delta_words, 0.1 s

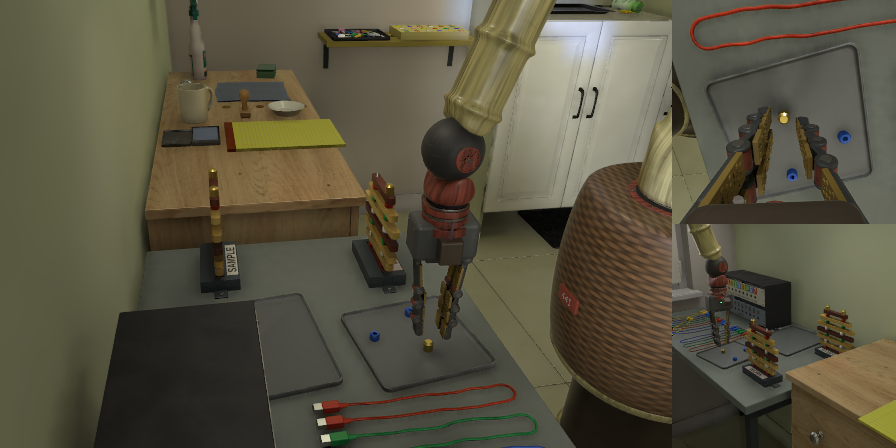R 161 545 732, 0 100 0, -99 0 -13, 26. Base. Camera 1384, 1 46 89, 100 -3 0

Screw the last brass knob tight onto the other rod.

R down 4 B500500500
